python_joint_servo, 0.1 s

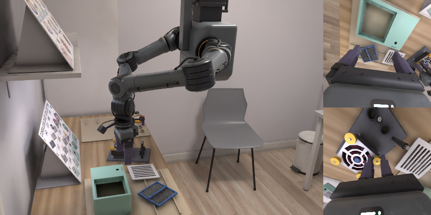R joints 69 1 -103 79 -73 -18 128, 392 47 893, 0 0 -100, -63 77 0, 23. L joints 93 61 -107 103 -76 -2 -39, 455 370 1038, 0 0 -100, 17 -98 0, 94. Torso joints 632. Base. Camera 582 1425 1653, -24 -90 -36, -97 24 2
right.servo_j([1.199, 0.015, -1.795, 1.372, -1.273, -0.322, 2.237])
right.gripper.move(0.023)
left.servo_j([1.621, 1.070, -1.863, 1.791, -1.321, -0.032, -0.684])
left.gripper.move(0.094)
torso.move(0.632)
base.move(0.000, 0.000, 0.000)

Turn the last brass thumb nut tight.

right.servo_j([1.187, 0.018, -1.777, 1.368, -1.287, -0.336, 2.520])
right.gripper.move(0.013)
left.servo_j([1.620, 1.070, -1.863, 1.790, -1.319, -0.033, -0.684])
